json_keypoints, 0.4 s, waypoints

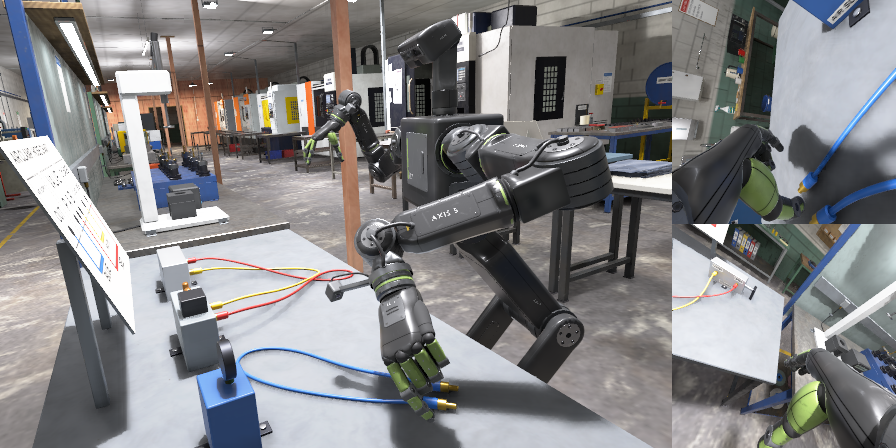R 287 -421 255, 0 0 -100, 100 0 0, 96, tips 15 -12 123, 21 106 124, 4 106 125, -13 107 122, -28 104 102. L 292 605 41, -46 23 -86, -45 -89 0, 47, tips 15 -4 123, 15 -89 124, 6 -44 74, -10 -40 66, -21 -39 60. Base. Camera 473 1101 420, -13 -96 -25, -99 15 -7
{"right": {"points": [287.6, -421.6, 375.3, 229.5, -421.5, 255.4, 345.5, -421.4, 255.3], "thumb": [15.0, -12.0, 123.1], "index": [21.1, 105.7, 124.2], "middle": [4.0, 106.2, 125.3], "ring": [-12.5, 106.7, 121.6], "little": [-28.1, 104.4, 102.2]}, "left": {"points": [346.9, 576.7, 143.6, 276.6, 574.6, 40.8, 307.1, 634.4, 40.6], "thumb": [14.8, -4.2, 123.4], "index": [15.1, -89.0, 123.6], "middle": [5.9, -43.6, 74.0], "ring": [-9.8, -40.4, 65.9], "little": [-21.0, -38.7, 60.0]}, "base": [0.0, 0.0, 0.000]}

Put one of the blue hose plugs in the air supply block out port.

{"right": {"points": [288.0, -422.1, 375.0, 229.9, -422.0, 255.0, 345.9, -422.0, 254.9], "thumb": [14.9, -11.9, 123.1], "index": [21.1, 105.6, 124.3], "middle": [3.9, 106.2, 125.3], "ring": [-12.6, 106.7, 121.6]}, "left": {"points": [352.4, 573.8, 131.6, 282.2, 571.9, 28.8, 312.6, 631.3, 28.6], "thumb": [14.8, -4.1, 123.4], "index": [15.0, -89.2, 123.6], "middle": [5.7, -43.7, 74.2], "ring": [-9.8, -40.5, 65.5], "little": [-20.8, -38.6, 60.0]}, "base": [-0.1, 0.0, 0.000]}
